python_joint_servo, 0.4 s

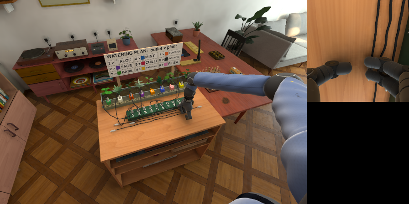R joints 70 43 -97 79 -67 -13 117, 794 -369 19, 1 -4 -100, 99 15 0, 25, tips 0 -23 158, 15 21 160, -15 27 164. Torso joints 904. Base. Camera 137 -19 920, 68 -10 -73, -14 -99 0
arm.servo_j([1.216, 0.748, -1.694, 1.387, -1.177, -0.230, 2.035])
arm.gripper.move(0.025)
arm.move_thumb(0.000, -0.023, 0.158)
arm.move_index(0.015, 0.021, 0.160)
arm.move_middle(-0.015, 0.027, 0.164)
torso.move(0.904)
base.move(0.000, 0.000, 0.000)

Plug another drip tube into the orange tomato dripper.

arm.servo_j([1.221, 0.749, -1.685, 1.384, -1.147, -0.241, 2.003])
arm.gripper.move(0.023)
arm.move_thumb(0.000, -0.023, 0.159)
arm.move_middle(-0.015, 0.022, 0.161)
